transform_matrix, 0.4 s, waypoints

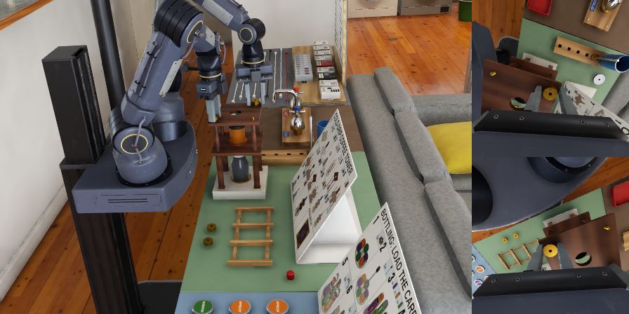R 251 33 285, 0 1 -100, 31 95 1, 28. L 370 145 284, 0 0 -100, 98 21 0, 35. Base. Camera 474 -1479 933, -10 88 -46, 99 7 -7
right matrix: -0.952 0.306 0.004 0.251 0.306 0.952 0.006 0.033 -0.002 0.007 -1.000 0.285; gripper: 0.028
left matrix: -0.205 0.979 -0.003 0.370 0.979 0.205 -0.002 0.145 -0.001 -0.003 -1.000 0.284; gripper: 0.035
base: 0.000 0.000 0.000

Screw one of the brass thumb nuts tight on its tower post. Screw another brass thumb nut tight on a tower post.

right matrix: -0.355 0.935 0.005 0.251 0.935 0.355 0.002 0.032 0.000 0.006 -1.000 0.285; gripper: 0.022
left matrix: 0.631 0.776 -0.005 0.370 0.776 -0.631 0.001 0.146 -0.002 -0.004 -1.000 0.284; gripper: 0.019
